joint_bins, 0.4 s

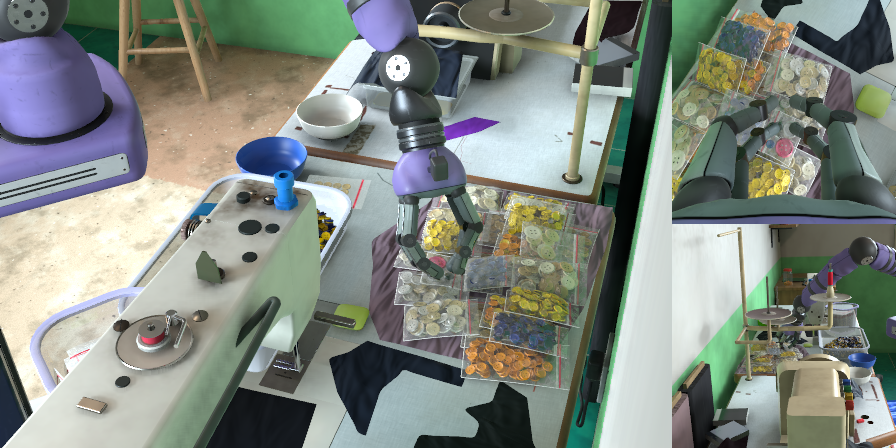R joints 0 65 -47 101 27 17 146, 453 -416 803, -9 -56 -82, -97 22 -4, 11, tips 18 -13 147, 18 14 147, -18 14 147, -18 -14 147. Torso joints 540. Camera 6 -1165 1532, 30 74 -60, 91 -41 -5

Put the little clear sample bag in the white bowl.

128 128 128 128 128 128 128 0 128 133 128 128 122 128 128 123 128 128 134 128 128
